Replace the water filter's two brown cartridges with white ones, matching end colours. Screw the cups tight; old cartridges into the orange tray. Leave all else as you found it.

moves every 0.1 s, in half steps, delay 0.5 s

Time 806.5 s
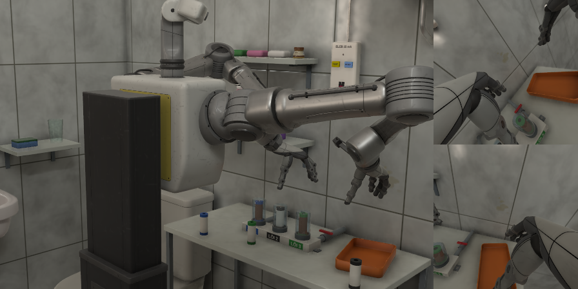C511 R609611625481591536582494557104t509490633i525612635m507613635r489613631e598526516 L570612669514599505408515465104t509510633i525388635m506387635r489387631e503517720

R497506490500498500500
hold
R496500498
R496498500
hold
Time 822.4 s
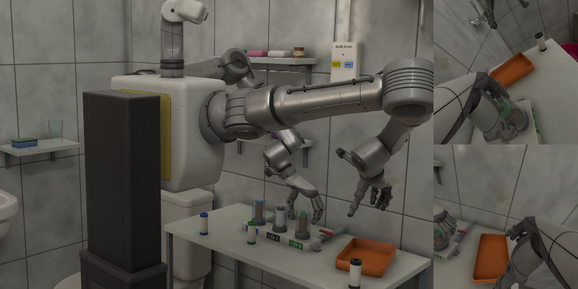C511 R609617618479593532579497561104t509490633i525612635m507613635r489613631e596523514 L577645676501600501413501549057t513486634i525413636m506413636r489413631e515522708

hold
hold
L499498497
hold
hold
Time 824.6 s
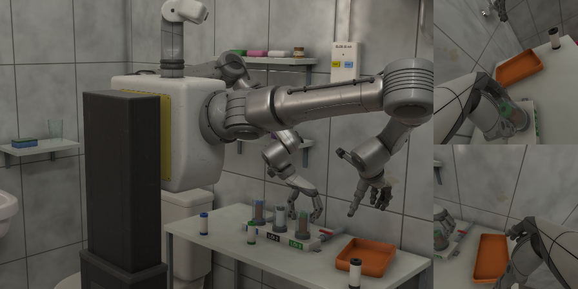C511 R608617618479593532579497561104t509490633i525612635m507613635r489613631e596523514 L577645677499600500400499509043t514480634i525421635m506420635r489427631e508532719

L499496497500386500500t501479496
L499494497502386501500t501479496
L500494496502386501500t501479496e537546431
L502494496500390500500t501480496
L501492498501402498500t501480496i498513497
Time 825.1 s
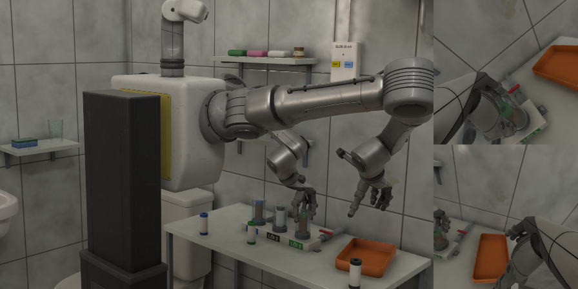C511 R609617617479592532579497561104t509490633i525612635m507613635r489613631e596523514 L577645677500600500432500427043t514480634i526421635m506421635r489428631e514544713

L499492497501420498500t501481496
L499492497500452500500t501481496
L499492497500482500500t501481496
L499492497501496498500t501481496
Lt501481496
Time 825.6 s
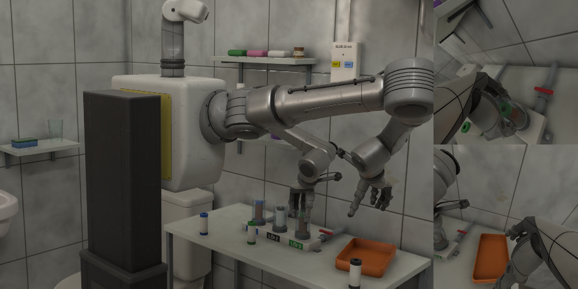C511 R609617618479593532579497561104t509490633i525612635m507613635r489613631e596523514 L577644677499600500527500404043t514480634i526421636m506420636r489428631e522557698

Lt501481496
Lt501483497i498512498m500508498
L501496498t500493499i499505499m500503499
L501498498t500501500i500499500m500499500
Lr500499500
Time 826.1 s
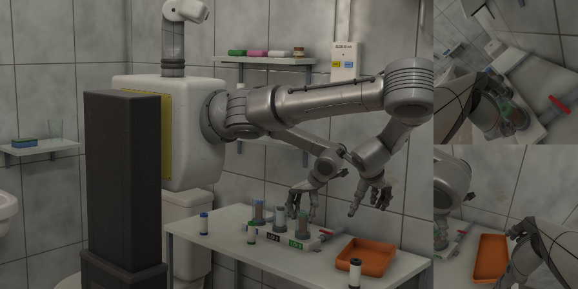C511 R609617618479593532579497561104t509490633i525612635m507613635r489613631e596523514 L577644677499600500561500421043t514480634i526420636m506420636r489428631e524561693

L501500498501504498500t500501500r500498500
L500500500500524500500t500501500i500500499m500500499
L498498499500550500500t500503500i500499500m500499500r500497500
L498498499501578498500t499505500i500495500m500495500r500493500
L498498499500600500500i499494500m501494500r500490500
L497496501500610500500i499496500r500489500
L497496501500612500500i499499500m500499500
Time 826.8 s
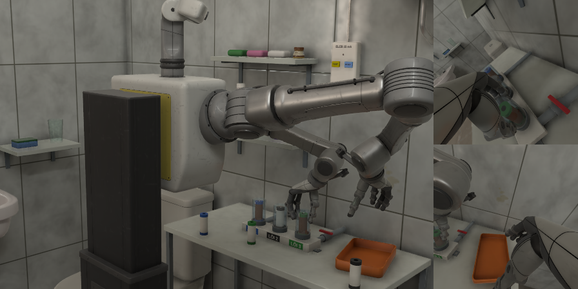C511 R609617617479593532579497561104t509490633i525612635m507613635r489613631e596523514 L577644676500600500559500419047t513481634i526418636m506417636r489426631e524561693

L496498500498612499500i500501500m500501500
L496498500498610499500
L496498500498610499500t500499500i500501500
L497498501500610500500
L497496501498612499500
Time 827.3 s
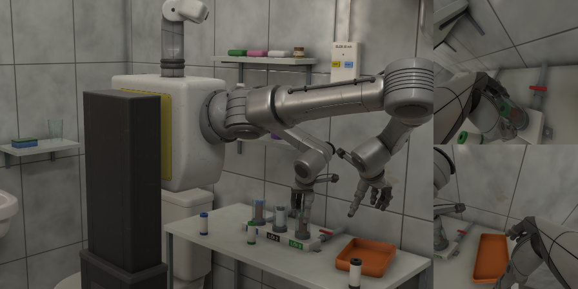C511 R609617617479592532579497561104t509490633i525612635m507613635r489613631e596523514 L578644676500600501492501400058t513486634i525412635m507412636r489416632e521551702

L497498501498612499500
L497500501498608499500
L500498500496604498500
L504492502496592498500
L505488504498576499500e561458398
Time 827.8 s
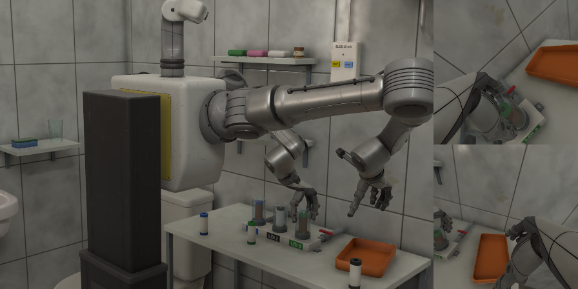C511 R609617618479592532579497561104t509490633i525612635m507613635r489613631e596523514 L577645676499600501411500455057t513485634i525413636m507412636r489413631e511538716

L498494504499552502500e529492449
hold
L498498506500504500500
hold
L499498497m500501500
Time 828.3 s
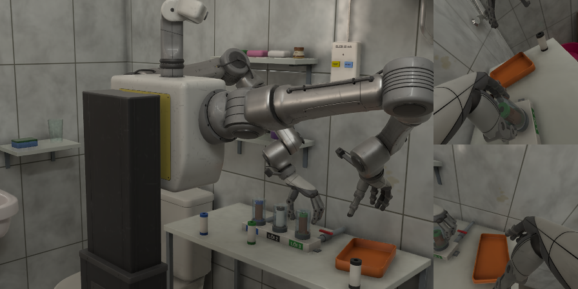C511 R609617617479593532579497561104t509490633i525612635m507613635r489613631e596523514 L577645676501600500416500554056t513485634i525413636m507412636r489413631e519519701

Lt501496500i500504500m500504500r500504500
Lt501493500i500507500m500508500r500507500
L498498499t502490500i500510500m500510500r500510500
L498498499500498500500t500498500i500500499m500500499r500505500
Lt500492499i499501499m500499499
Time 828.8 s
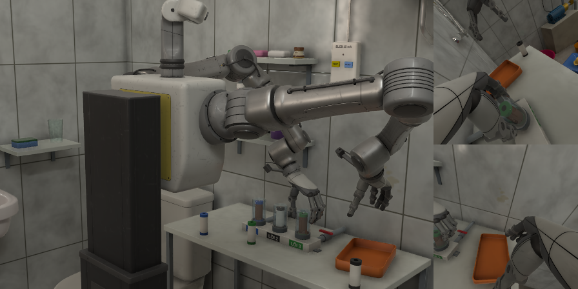C511 R608617618479593532579497561104t509490633i525612635m507613635r489613631e596523514 L577644677500600500426500567056t513485634i525413636m507412636r489413631e520519700

L498498499500498500500t501484497i499505499m500501499r500499500
L498498499498482499500t501480496i499508499m500503499
L499498497499456497500t501481496m500503499
L500498496501430498500t502478496i499511498m500506499r500503500
L500500496500410500500t502478496e440570601
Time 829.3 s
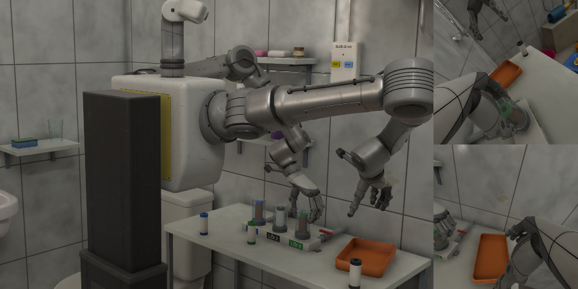C511 R609617618479593532579497561104t509490633i525612635m507613635r489613631e596523514 L577644677500600500425500566046t513482634i525420636m507419636r489422632e520519699

L497498497500398500500t502478496i499509499e439602596
L498496499500390500500t502477496
L499498497501388498500t502478495
L500498496501388498500t502478496i499510498e533560468
L502498496501386498500t502478496
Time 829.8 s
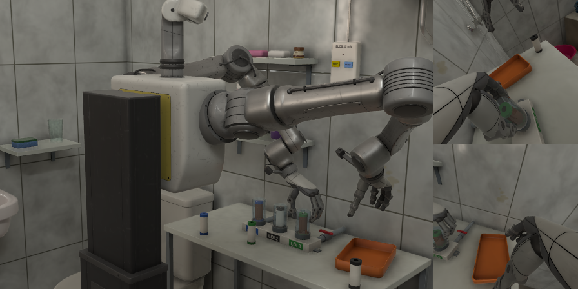C511 R609617618479592532579497561104t509490633i525612635m507613635r489613631e596523514 L577644677500600500409500542045t513481634i525421635m507420634r489421632e516520707

L501496498501386498500t501479496
L499496497502386501500t501478496
L501496498502386501500t501479496
L501494498502386501500t501479496
L501494498500386500500t501479496
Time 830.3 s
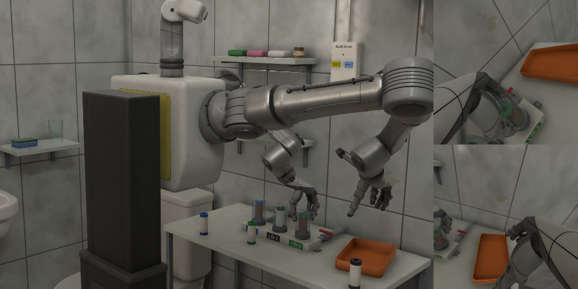C511 R609617617479592532579497561104t509490633i525612635m507613635r489613631e596523514 L577644677500600500419500441044t514480634i525420635m506420635r489424631e513543715

L501492498500396500500t501480496i499511498
L498492499502412501500t501481496i499512498m500507498
L498492499503438499500t501481496m500508498
L498492499501470498500t501482496e510504480
Lt500482496i499513497
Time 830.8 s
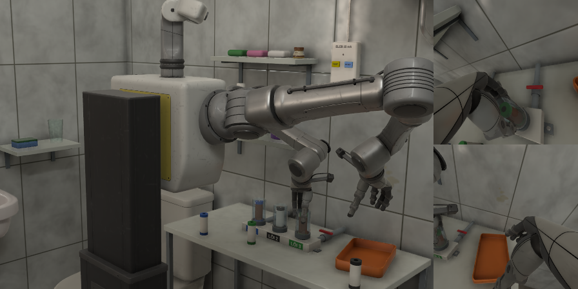C511 R609617618479593532579497561104t509490633i525612635m507613635r489613631e596523514 L577644677500600500499500400044t514480634i525420635m506419635r489424631e521554702

L498492499500498500500t500482496
Lt500482496
Lt500482496
L498494499t500490498i499507499m500504499
L498498499t500499500i500501500m500501500
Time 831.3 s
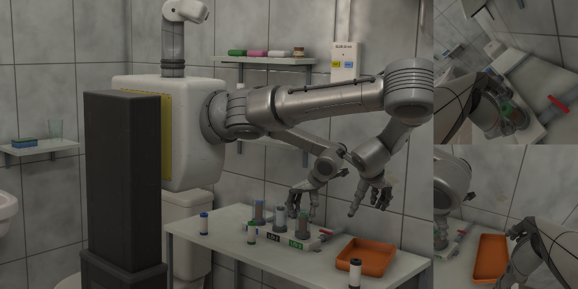C511 R609617618479593532579497561104t509490633i525612635m507613635r489613631e596523514 L577644676499600500561500421044t514478634i525418636m506418636r489424631e524562693

L498498499501502498500t500501500i500499500m500499500r500499500
L498498499
L497500501500514500500t500501500i500499500m500499500r500498500
L497500501500538500500t500501500m500499500r500498500
L497498501500566500500t499505500i500496500m500496500r500495500
L497496501500592500500t499506500i500495500m500494500r500491500
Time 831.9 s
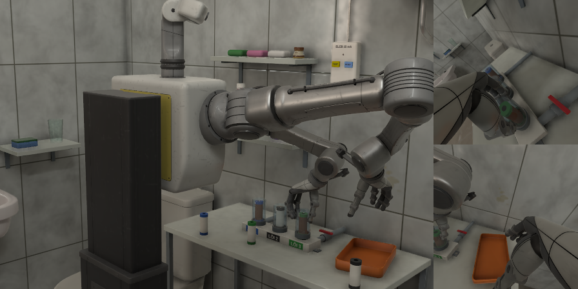C511 R609617618479593532579497561104t509490633i525612635m507613635r489613631e596523514 L577644676499600500561501421046t514479634i525418636m506417636r489424631e524561693

L497496501500606500500t499505500i499496500m500497500
L496498500498610499500t500502500i499500500m500500499
L496498498498612499500r500498500
L496496498500612500500m500502500
L496496500500612500500m500501500
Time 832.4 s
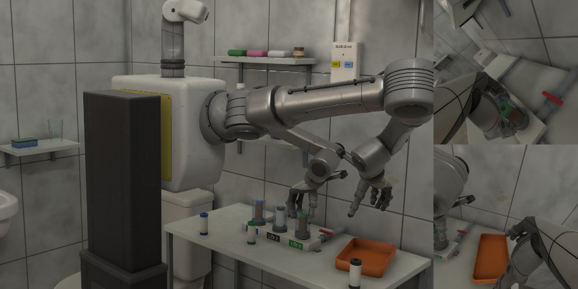C511 R609617618479592532579497561104t509490633i525612635m507613635r489613631e596523514 L577644676500600500538500408050t513481634i525415636m506415636r489421632e523558696

L497498501498610499500
L497498501498610499500
L497498501498610499500
L496498500497608501500
L498498499496602498500
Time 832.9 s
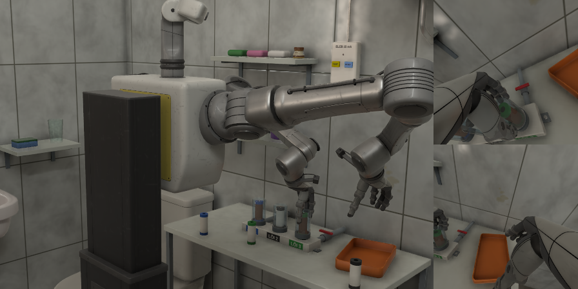C511 R609617618479592532579497561104t509490633i525612635m507613635r489613631e596523514 L577644676500600501442500418057t513486634i525413636m506412635r489413632e517543709

L504494502497592497500
L505492504497580497500e571438384
L502492505499566502500e549474416
L497498503498540504500e526500459
hold
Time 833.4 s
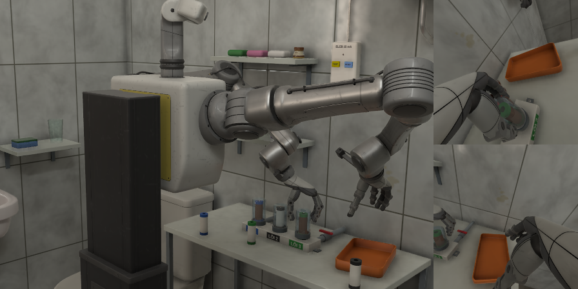C511 R609617618479593532579497561104t509490633i525612635m507613635r489613631e596523514 L576645676499600501400499506056t513486634i525413636m506413635r489413632e508531718

hold
hold
Lt500498500i500502500m500502500r500502500
Lt501495500i500505500m500505500r500505500
L498498499501498498500t501492500i500508500m500508500r500509500
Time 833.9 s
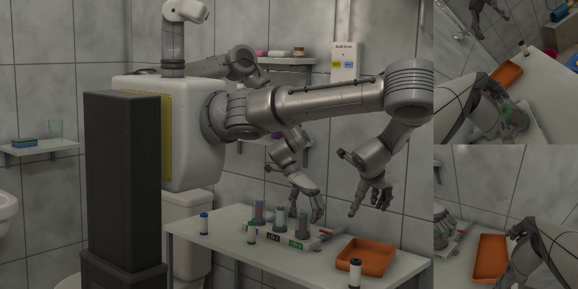C511 R609617617479592532579497561104t509490633i525612635m507613635r489613631e596523514 L577644676500600500425500566056t513486634i525413636m506413635r489413632e520518700

Lt502490500r500505500
Lt500501500i500506500m500505500r500505500
L498498499500494500500t500499500i500502500m500501500r500505500
L498498499500472500500t501491498i500506499m500502499
L498498499501446498500t502481497i499508498m500503499
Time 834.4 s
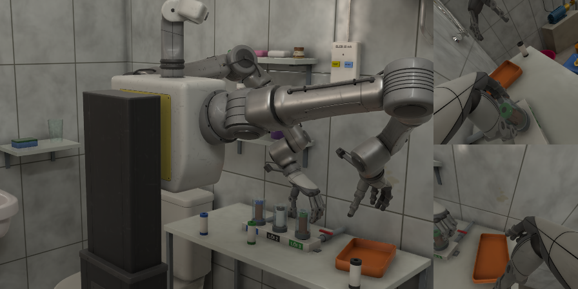C511 R609617617479592532579497561104t509490633i525612635m507613635r489613631e596523514 L577644676500600500425500566051t513483634i524416636m506416635r489416632e520519699

L496500498500422500500t502476495i499510497m500505498
L494498498500406500500t502477495i499509498e436580604
L496496498500396500500t502477495i499510498m500505499r500502500
L499496497501390498500t502479496i499512498m500507499e487586527
L500496496501386498500t501480496i499513498
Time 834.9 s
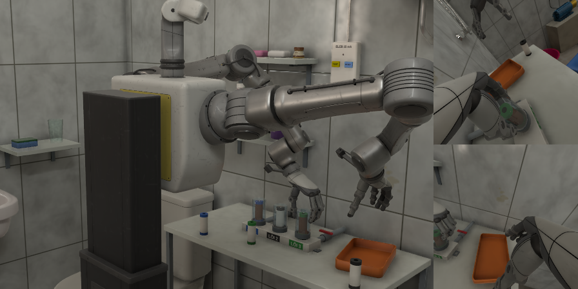C511 R609617617479592532579497561104t509490633i525612635m507613635r489613631e596523514 L578644676500600500416500555045t513483634i525421636m506421635r489425632e517519704

L502496496501386498500t501480496
L502496496501388498500t501479496
L500494496500388500500t502479496
L500494496500386500500t502479496
L502494496502386501500t502479496
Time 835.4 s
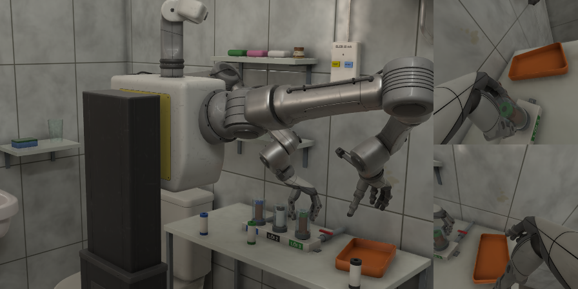C511 R608617618479593532579497561104t509490633i525612635m507613635r489613631e596523514 L577644677499600500405499469044t514480634i525420635m506420635r489427632e510538718

L502492496502388501500t501479496e539540430
L502492496500390500500t501479496
L502492496501402498500t501479496
L501492498501420498500t501480496i499514497
L501492498500452500500t501481496m500509497
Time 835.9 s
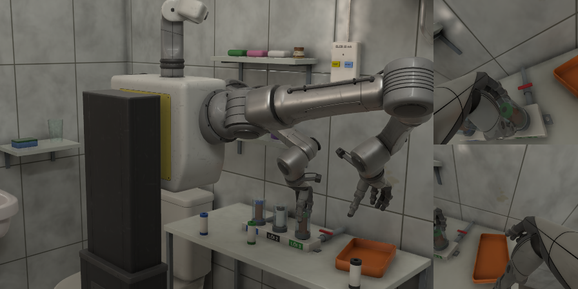C511 R609617618479593532579497561104t509490633i525612635m507613635r489613631e596523514 L577644677500600499467499405044t513480634i525421636m506421635r489427632e518549707

L501492498500480500500t501481496
Lt501481496
Lt501481496
Lt501484497i499512498m500508498
L501494498t500493499i499505499m500503499
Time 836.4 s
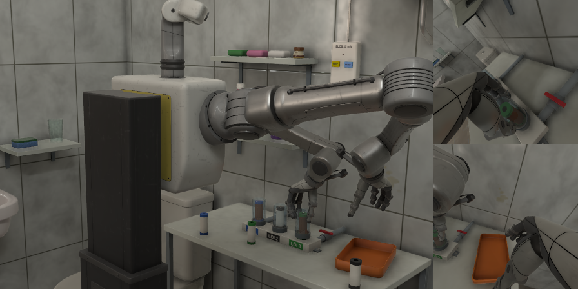C511 R609617618479593532579497561104t509490633i525612635m507613635r489613631e596523514 L577644677499600500554500416043t514479634i525419636m506419636r489427632e524559694

L501498498t500501500i500499500m500499500
Lr500499500
L500498500501504498500t500501500r500498500
L500498500501524498500t500501500i500500499m500500499
L500498500499550497500t500503500i500499500m500499500r500497500
L498498499498578499500t499505500i500495500m500495500r500493500
L497498501500600500500t499505500m500494500r500489500
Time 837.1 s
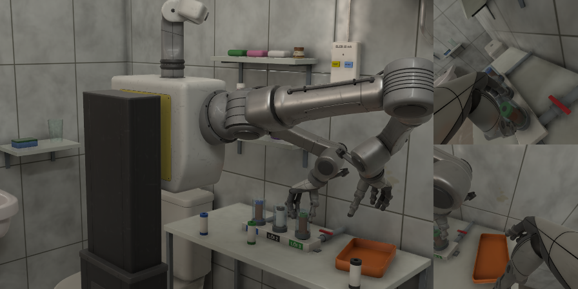C511 R609617617479593532579497561104t509490633i525612635m507613635r489613631e596523514 L577644676499600500561501421047t513480634i525417636m507417636r489427632e525560692

L497498501500610500500i499497500r500490500
L496496500500610500500t500501500m500500499
L496496498500610500500i500501500
L496498498498612499500m500502500
L496498500498612499500
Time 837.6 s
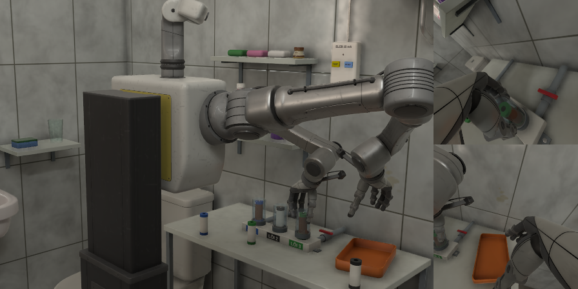C511 R609617618479592532579497561104t509490633i525612635m507613635r489613631e596523514 L578644676499600500513500401056t513485634i525413636m506413636r489419632e523553699

L497496501498610499500
L497498501498610499500
L497498501498612499500
L497498501498608499500e512428475
L502496501496602498500
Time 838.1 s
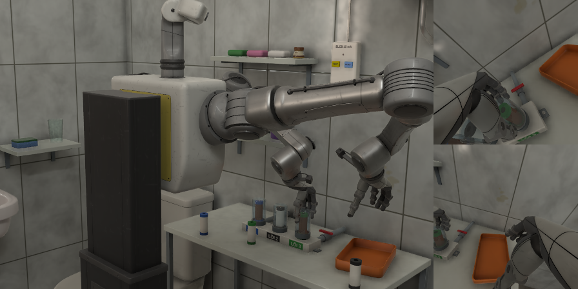C511 R609617618479592532579497561104t509490633i525612635m507613635r489613631e596523514 L577644676499600501428500430057t513486634i525413636m506413635r489413632e516541710

L503494503496590498500
L503492503498578499500
L498496504499552502500
L496498505499522502500
hold
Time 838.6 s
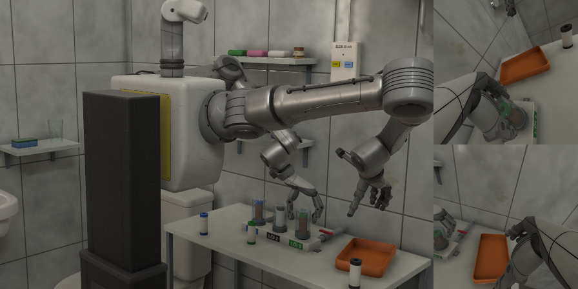C511 R608617618479593532579497561104t509490633i525612635m507613635r489613631e596523514 L577644676500600501405499532057t513486634i525413636m506413635r489413632e513523711

L497498501500500500500
L499498497
hold
hold
hold
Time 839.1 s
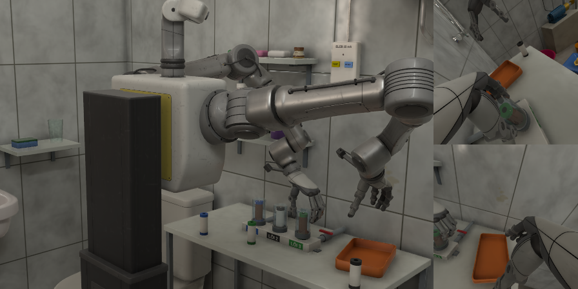C511 R609617618479593532579497561104t509490633i525612635m507613635r489613631e596523514 L577644677500600500425500567057t513486634i525413636m506413635r489413632e521518698

L497498503
hold
hold
hold
Lt500498500i500503500m500502500r500502500
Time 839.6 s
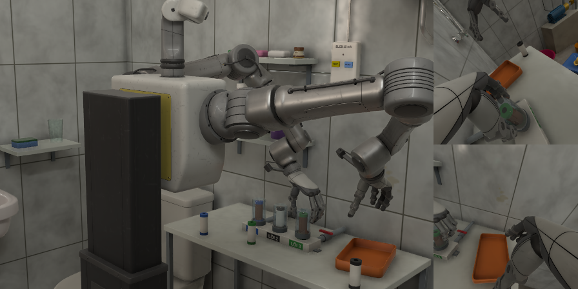C511 R609617617479592532579497561104t509490633i525612635m507613635r489613631e596523514 L577644676500600500425499567057t513486634i525413636m506413635r489413632e521518697

Lt501495500i500506500m500506500r500506500e496506509
L496498498501498498500t501491500i500509500m500509500r500509500
Lt502490500m500505500r500505500
L498498499498498499500t500501500i500506500m500505500r500506500
L498498499498494499500t500496499i499504499m500502499r500505500
L498498499500472500500t501488498i499508498m500504499
L497498501500446500500t502478495i498511497m500504498
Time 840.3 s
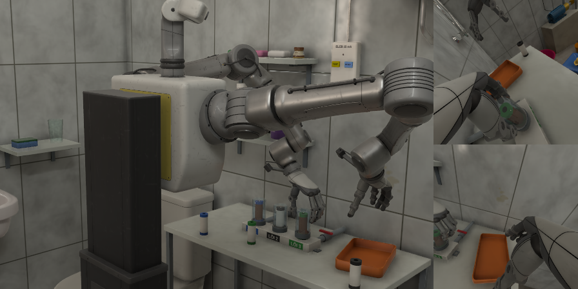C511 R609617617479592532579497561104t509490633i525612635m507613635r489613631e596523514 L577644677500600500425500566050t513483634i525417636m506416635r489416632e520518700

L496498498501420498500t502477496m500504499
L496498498500402500500t502477496i499512498m500505499r500502500e431586610
L496496500500392500500t502477496i499511498e453598574
L498496499501390498500t501479496i499513498m500506499
L501496498501388498500t501480496i498514497m500507498e524560479
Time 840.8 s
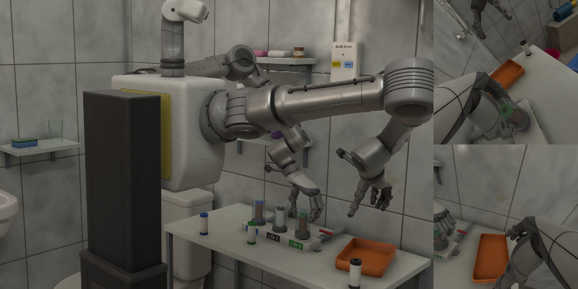C511 R609617617479592532579497561104t509490633i525612635m507613635r489613631e596523514 L577644677500600500416500555045t513482634i525422636m506421635r489425632e517519704

L501496498501386498500t501480496
L501496498503386499500t501479495
L499496497503388499500t501479495
L499494497502388501500t501479495
L501494498500388500500t501479495
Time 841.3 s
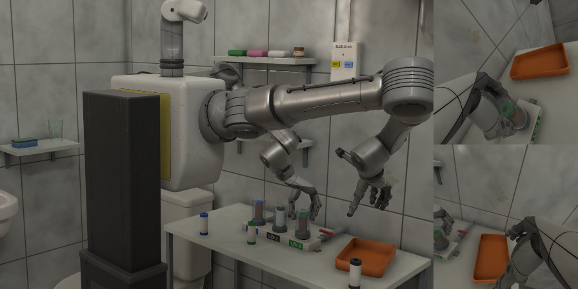C511 R609617618479593532579497561104t509490633i525612635m507613635r489613631e596523514 L577644677499600500405499467043t514480634i526421636m507420636r489427632e509538718

L501494498501386498500t501479495
L499492497503390499500t501479495
L501492498502404501500t501479496
L501492498500424500500t501479496
L499490497501454498500t501479496
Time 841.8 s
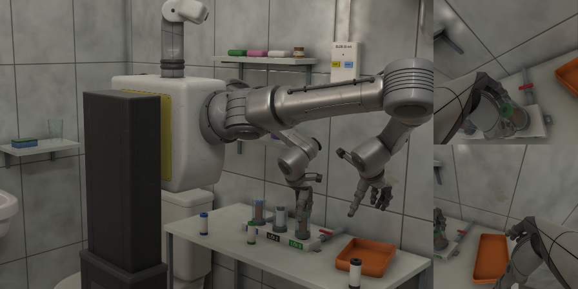C511 R609617618479593532579497561104t509490633i525612635m507613635r489613631e596523514 L577643677499600500469500405043t513480634i525421636m506420635r489427632e518548707

Lt501480496
L500492500t501480496
Lt501480496
Lt501484497i499511498m500506499
L500494500t500494499i499504499m500502499
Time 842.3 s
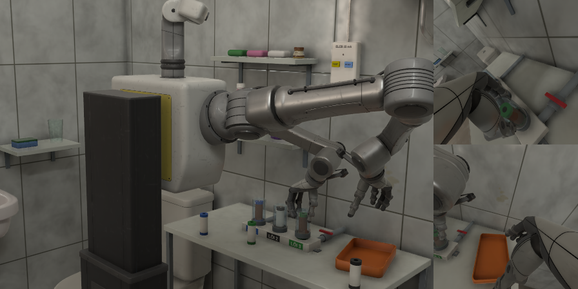C511 R609617618479593532579497561104t509490633i525612635m507613635r489613631e596523514 L577643677499600500555500417043t514480634i525420636m506420635r489427632e524560694

L500498500t500501500i500499500m500499500
Lr500499500
L498498499500504500500t500501500r500498500
L498498499500526500500t500501500i500499500m500499500
L498498499501554498500t500503500i500498500m500498500r500497500
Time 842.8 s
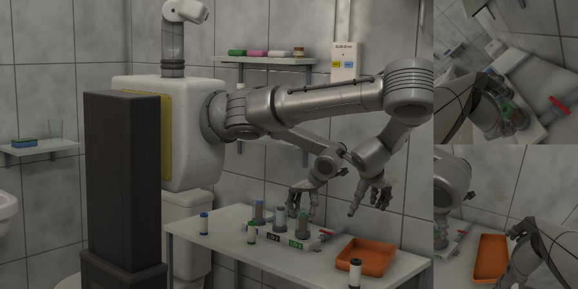C511 R609617618479593532579497561104t509490633i525612635m507613635r489613631e596523514 L577643677499600500561501421044t514480634i526420636m506419636r489427632e524561693

L498498499501580498500t499505500i500494500m500494500r500492500
L498498499500600500500r500489500
L496498500499610502500t500502500i499497500r500489500e477454551
L496496500500612500500m500500499
L496498500498612499500
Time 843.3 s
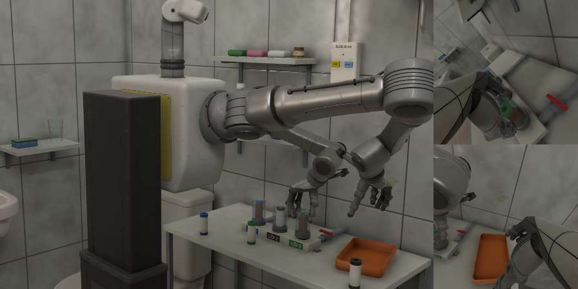C511 R609617618479592532579497561104t509490633i525612635m507613635r489613631e596523514 L577643677500600500545501411049t513482634i526417636m506416636r489425632e524558695

L496496500498612499500
L496498500498610499500i500501499
L498498499498610499500
L497498501498610499500
L497498501498610499500
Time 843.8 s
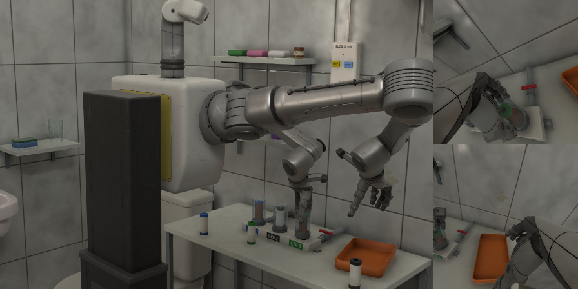C511 R609617618479592532579497561104t509490633i525612635m507613635r489613631e596523514 L577643677500600501460501408057t513486634i525412636m506412635r489413632e519548705

L496498500497602501500
L500498500496592498500
L506494502497582497500e578414376
L505492504499574497500e568446387
L498494504499560502500e544482425
